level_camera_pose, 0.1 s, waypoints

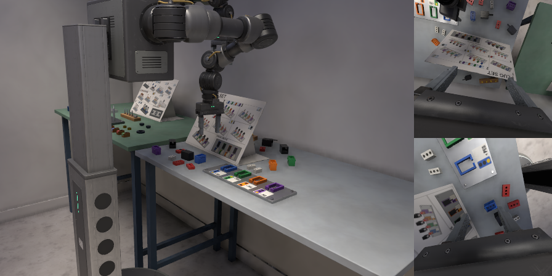R 18 355 1437, 0 100 -1, -88 0 -47, 64. L 69 80 1652, 0 100 0, -59 0 81, 110. Base. Camera 503, 1 26 97, 100 -2 0
R504589609500600499412500453064 L517520663500600500441500581110 B500500500

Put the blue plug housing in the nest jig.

R496607614500600500426500433064
